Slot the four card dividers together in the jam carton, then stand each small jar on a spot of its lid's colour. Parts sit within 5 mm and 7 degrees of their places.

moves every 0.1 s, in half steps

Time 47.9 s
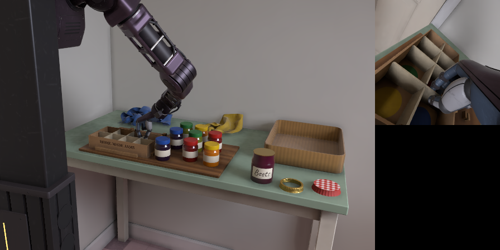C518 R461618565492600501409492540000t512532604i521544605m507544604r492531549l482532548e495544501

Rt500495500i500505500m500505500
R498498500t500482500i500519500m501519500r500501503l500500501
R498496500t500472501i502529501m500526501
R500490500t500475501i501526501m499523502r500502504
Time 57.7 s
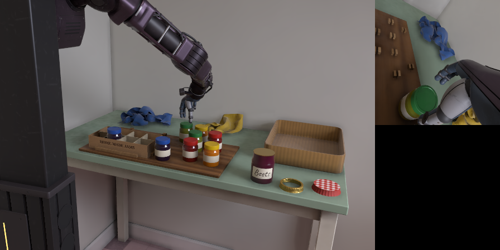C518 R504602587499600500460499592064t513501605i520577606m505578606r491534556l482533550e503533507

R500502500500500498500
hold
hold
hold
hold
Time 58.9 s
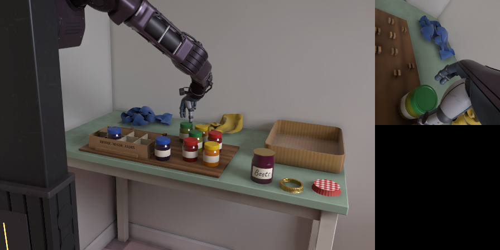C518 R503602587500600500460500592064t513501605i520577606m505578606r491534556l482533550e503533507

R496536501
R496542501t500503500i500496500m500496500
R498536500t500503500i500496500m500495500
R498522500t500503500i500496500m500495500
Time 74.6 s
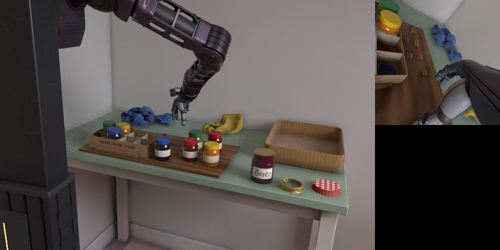C518 R499599564500600500460500592064t513501605i520578606m505578605r492534555l482533550e518521488

R584520483
R559524487
R529518493
R510510498
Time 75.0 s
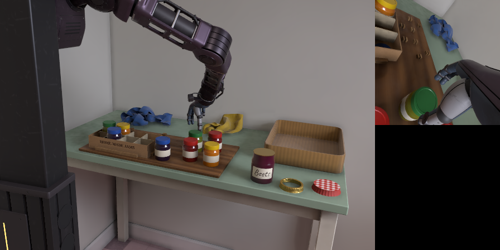C518 R512602562500600500460500592064t513501605i520578606m505578605r492534555l482533550e518522486

hold
hold
hold
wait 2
R496500501
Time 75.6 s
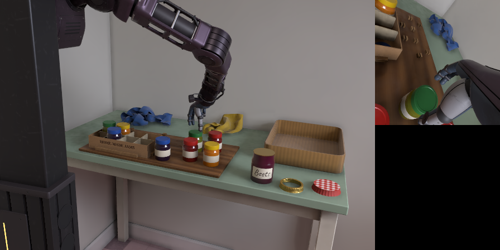C518 R512602562500600500460500592064t513501605i520578606m505578605r492534555l482533550e518523486

hold
hold
R498502500
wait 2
R498518500t500504500i499496500m500495500
R500536500
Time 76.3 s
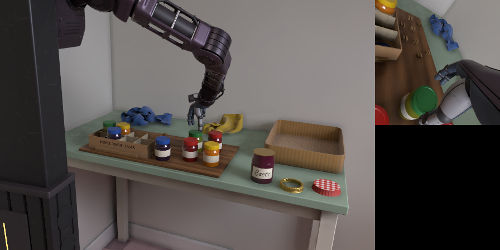C518 R512603562500600500460500592063t513501605i520577606m505577605r492534555l482533550e517523487

R500544500i500496500m500495500
R499536502t500504500i500496500m500495500
R498522500i500496500m500495500
R498510500t500504500i500496500m500495500
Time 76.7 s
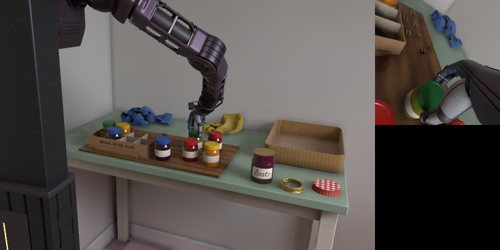C518 R512609562500600500460500592052t513506605i520572606m505570605r492534555l482533550e514528488

Rt500503500i500496500m500495500
Rt500504500i500496500m500499500
Rt500499500i500496500m500501500
Rt500504500i500499500m500497500
Rt501513499i500495500m500493499r500500498l500501498
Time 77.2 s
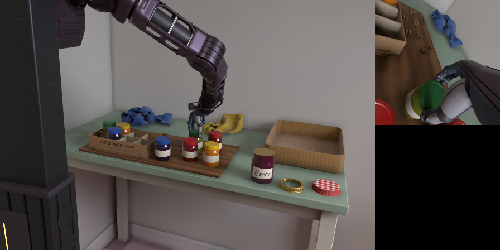C518 R512610562500600500460500592048t512507605i520568606m505568605r492534555l482533550e514528488

Rt502522497i499491499m500489498l501500498
Rt502524496i499489498m500489497r500500497
Rt502524496i499488498m500487497l501500498
Rt502524496i499488498r500500498
R498492500r500500498l500500498
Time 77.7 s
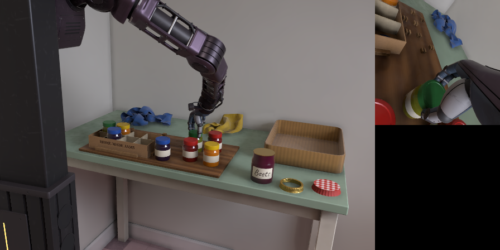C518 R512610562500600500460500592045t513509605i520567605m506567605r492534552l483533547e514528488

R498476499r500500498l500500498
R487454499500500502500
R470430497t501525495r500500498l500500498
R443424494
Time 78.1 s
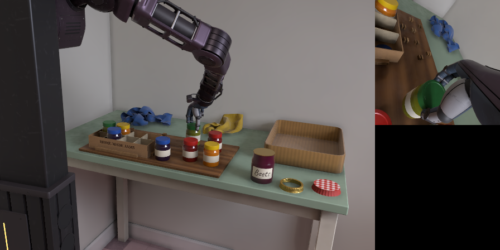C518 R509600562500600500460500592045t513509605i520567605m506567605r492534550l482533545e517523486

R415436491
R394458488r500501498l500501499
R384474488
R382486489
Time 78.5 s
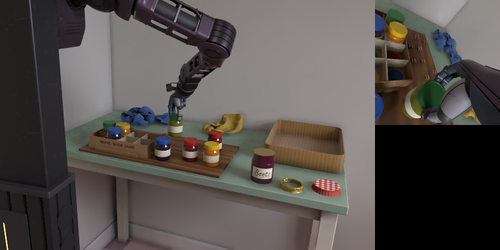C518 R493593560500600500460500592045t513509605i520567605m506567605r492535548l482534544e520518483

R382490489
R384494488e478540512
R382496489e473544517
R384498488r499501499l500501499
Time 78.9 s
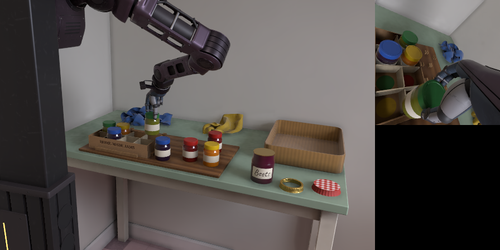C518 R469592557500600500460500592045t513509605i520567605m506567605r492535548l482534543e517525485

R384500488
R398506489
R419516491
R449518494
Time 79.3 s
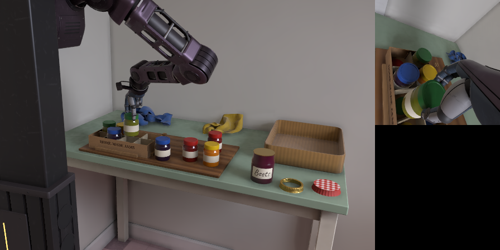C518 R451593555500600500460499592045t513509605i520567605m506567605r491536547l482535542e509535488

hold
R494504500498500500500
hold
hold
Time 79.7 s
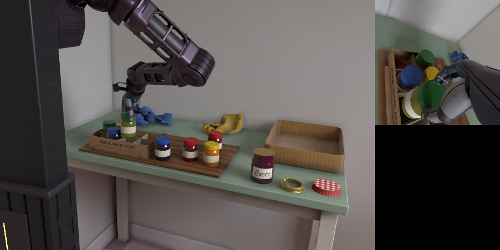C518 R450594555500600500460500592045t513509605i520567605m506567605r491536547l482535542e507537489

R498508500501500498500
R498518500503500497500
R498532500503500497500
R498540500
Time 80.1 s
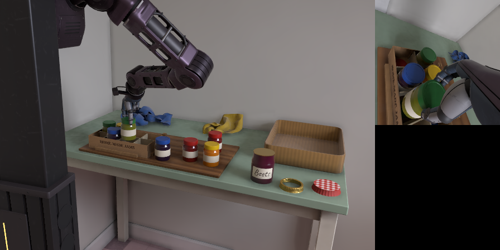C518 R450598555501600501460499592045t513509605i520567605m506567605r491536547l482535542e506538488

R498552500
R498558499
R498550499
R500534498
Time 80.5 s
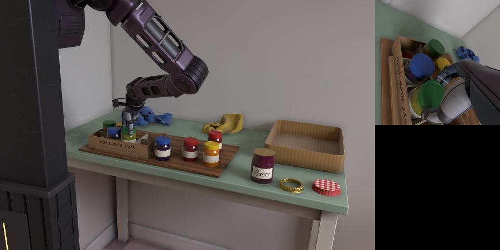C518 R449607555501600501460499592045t513509605i520567605m506567605r491536547l482535542e503542488

R498516500
hold
R498502500
hold
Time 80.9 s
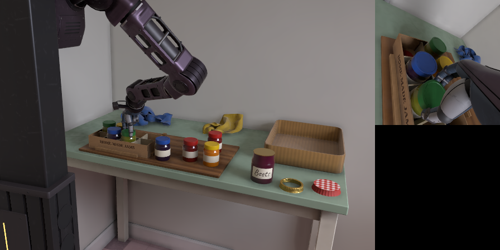C518 R449609555501600501460499592045t513509605i520567605m506567605r491536547l482535542e502543488

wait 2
R500502500t501518498i499491499m499490498
R498504500t500506500i500497500m500497500
R498502500t500499500i500501500m500501500
R498498500t500497500i500503500m501503500
R500486500t500496500i500505500m500505500
R504470501501500498500t500491500i500511500m500511500r500500503l500499503
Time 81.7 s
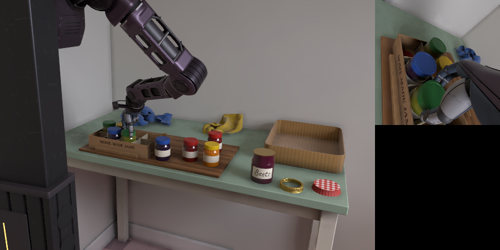C518 R449608555501600501460499592051t513506605i520570605m506570606r491536547l482535542e502543488

R523448500t500494500i500508500m500508500r500499503
R546434503r500498506l500498505
R582444504r500500504l500499502e560430491
R605468507499500502500t500501500i500499500r500500503
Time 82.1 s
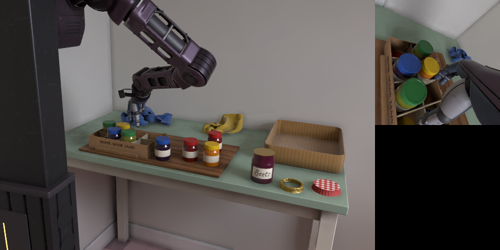C518 R457597556502600502460499592065t513500605i520578605m506578606r491534552l481533547e510535486

R620492509r500500503l501500501
R622506510
R622514508
R622516508498500500500l500500501
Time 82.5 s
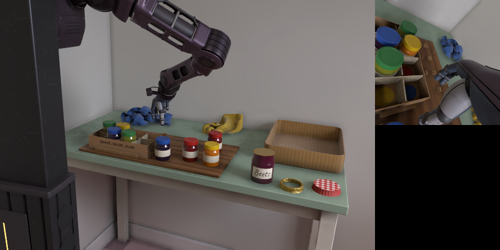C518 R480597557501600501460499592064t513501605i520577605m506578606r491534555l482533548e518523484

R622516508l500500501
R624514510l500500501
R626514509l500500502
R626514509500500498500
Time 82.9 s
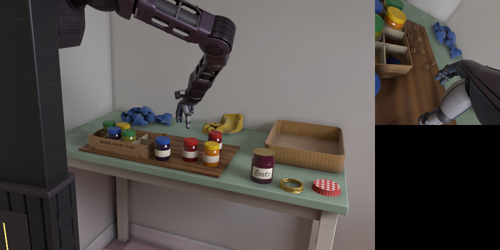C518 R504599559501600501460500592064t513501605i520577605m506578606r491534555l482533549e521516486

R620516509
R616516510
R599512508
R576510506500500500500
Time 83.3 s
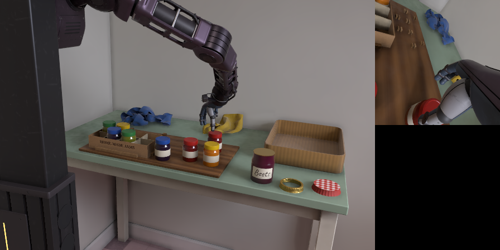C518 R525602561500600500460500592064t513501605i520577605m506578606r491534555l482533550e517522489

R542506502
hold
hold
hold
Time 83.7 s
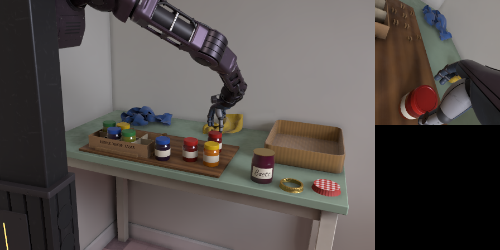C518 R531602561500600500460500592064t513501605i520577605m506578606r491534555l482533550e516524492

R498518500t500504500i500496500m500496500
R498534500
R496542501i500496500m500496500
R499534502t500504500i500495500m500495500
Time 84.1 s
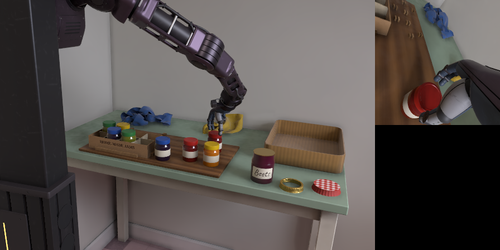C518 R531607561500600500460500592057t513504605i520574605m506574606r491534555l482533550e513527494

R498522500m500495500
Rt500504500i500495500m500495500
Rt500503500i500495500m500495500
Rt500504500m500497500
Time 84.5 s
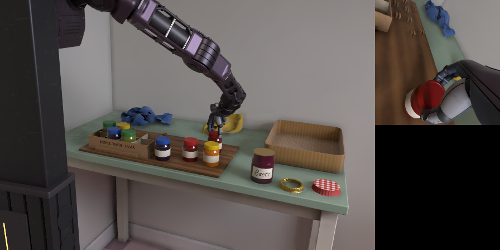C518 R531609561500600500460500592049t513507605i520569606m506569606r491534555l482533550e511529496

Rt500503500i499499500m500498499
Rt500512499i499495499m499494498r500500499l501500498
Rt501521497i499491499m499490497r500500497
Rt501523496i499489498m500489497
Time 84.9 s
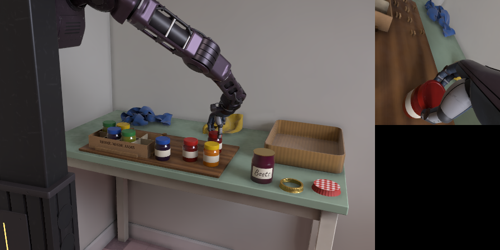C518 R531610561500600500460500592046t513509605i520568605m505568605r491534553l482533549e511529496

Rt501524495i499488498m500488497l501500498
R496492501i499487498m500487497r500500498l501500498
R496478501t501523496r500500498
R484456504498498500500r500500498l500500498
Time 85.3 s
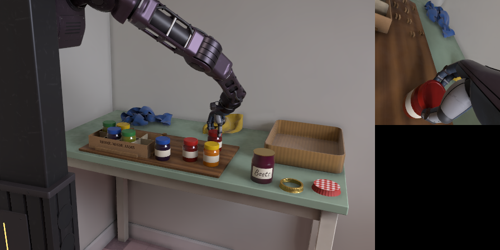C518 R531608561500600500460500592045t513510604i521567605m505567605r492534551l483533547e512528495

R462438505
R432434509t502524496r500500498l500500498e544436460
R405446509
R389464510
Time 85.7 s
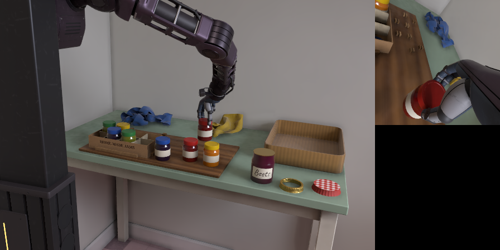C518 R518597563501600499459501591045t512509605i521567605m505567605r492534549l482533545e519518489

R379478512m500488498r500501498l500501499
R380486514
R380488514
R380490514
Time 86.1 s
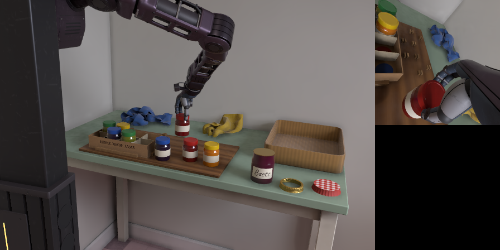C518 R496594565501600499459501591045t513509605i521567605m505567606r492534548l482534544e520514490

R379492512
R382492513
R382492513
R382494513500500502500
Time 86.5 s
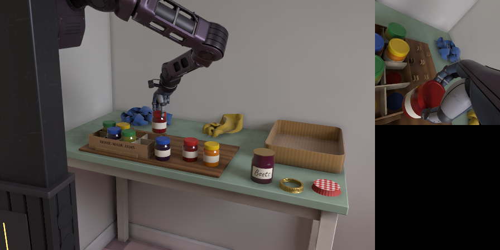C518 R474592568500600499459501591045t513509605i521567605m505567606r492534548l482534544e517520495

R384498513
R398504511
R419512508
R450514505
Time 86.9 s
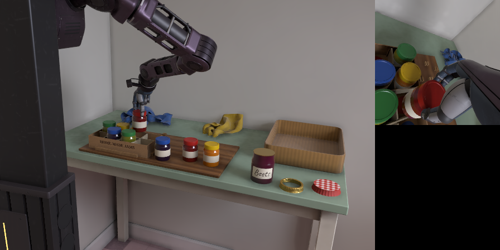C518 R457593570500600499459501591045t513509605i521567605m505567606r492534548l482534544e510529500

R476512502e486510512
Re497500505
hold
hold
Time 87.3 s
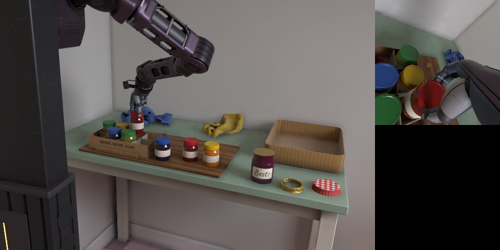C518 R455595570500600499459500591045t513509605i521567605m505567606r492534548l482534544e508530502

R498502500503500497500
R498506500505500495500
R498512499
R498518499
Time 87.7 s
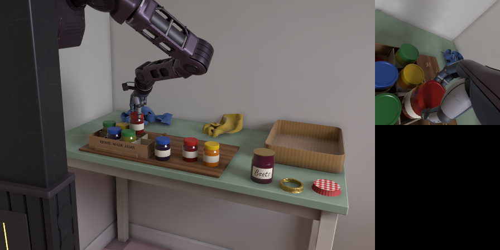C518 R455596570502600502459499591045t513509605i521567605m505567606r492534548l482534544e507531501

R500530500
R498540500
R500548500
R498550499
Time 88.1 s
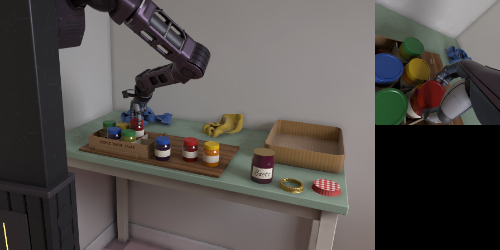C518 R455603570502600501459500591045t513509605i521567605m505567606r492534548l482534544e505534501

R500542500
R498530499
R498514500
hold
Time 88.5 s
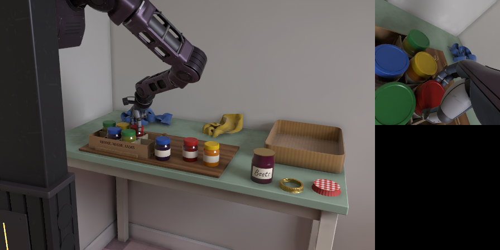C518 R455608570502600501459499591045t513509605i521567605m505567606r492534548l482534544e503537501

hold
hold
R498502500t501512499i499494500m500494499
R498504500t499500500i500499500m500499500
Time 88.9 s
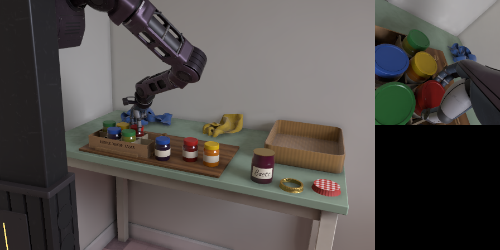C518 R455608570502600502459499591046t513509605i521567605m505567606r492534548l482534544e503537501

Rt500498500i500502500m500502500
R500498498t500496500i500504500m500504500
R500490498t500492500i500511500m500511500r500500502l500500501
R500480498r500498503l500499503
